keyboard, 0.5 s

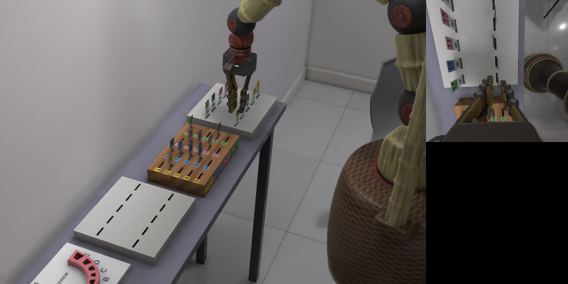R 105 984 1620, 1 100 0, 91 -1 -41, 16. Base. Camera 1083, 2 57 82, 100 -3 0

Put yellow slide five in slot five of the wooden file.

> f3
